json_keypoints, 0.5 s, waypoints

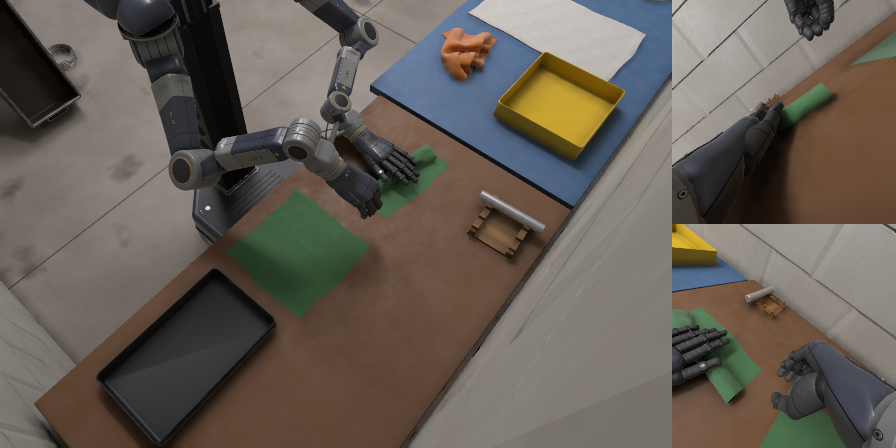R 634 -121 957, 0 18 -98, 97 24 4, 24, tips 15 27 124, 21 66 125, 4 66 125, -12 67 122, -28 69 109. L 589 37 821, 50 -5 -86, -87 0 -50, 28, tips 56 -105 71, 27 -143 97, 4 -153 102, -18 -141 102, -39 -123 85. Base. Camera 999 -640 1910, -33 39 -86, 75 66 0
{"right": {"points": [633.9, -142.1, 1074.7, 612.2, -125.7, 955.8, 655.0, -115.3, 957.5], "thumb": [15.2, 27.2, 124.3], "index": [21.2, 65.9, 125.5], "middle": [3.9, 66.5, 125.4], "ring": [-12.3, 66.8, 121.9], "little": [-27.8, 68.7, 109.2]}, "left": {"points": [529.4, 43.4, 925.3, 568.6, 37.0, 809.5, 610.0, 36.8, 833.4], "thumb": [55.9, -105.4, 71.1], "index": [26.7, -143.3, 96.6], "middle": [4.3, -152.9, 102.1], "ring": [-18.0, -140.7, 102.1], "little": [-39.3, -122.8, 84.7]}, "base": [0.0, 0.0, 0.000]}

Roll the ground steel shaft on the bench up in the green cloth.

{"right": {"points": [634.6, -141.8, 1074.5, 612.8, -125.3, 955.6, 655.5, -115.0, 957.3], "index": [21.2, 65.8, 125.5], "middle": [4.0, 66.2, 124.9], "ring": [-12.3, 67.0, 121.9], "little": [-28.0, 69.0, 108.9]}, "left": {"points": [577.9, 43.6, 919.8, 621.4, 37.2, 805.5, 663.2, 37.5, 832.1], "thumb": [54.6, -102.9, 76.7], "index": [26.6, -142.7, 97.1], "middle": [4.2, -153.4, 102.1], "ring": [-17.7, -144.7, 97.6], "little": [-39.9, -121.3, 86.8]}, "base": [0.1, 0.0, 0.000]}
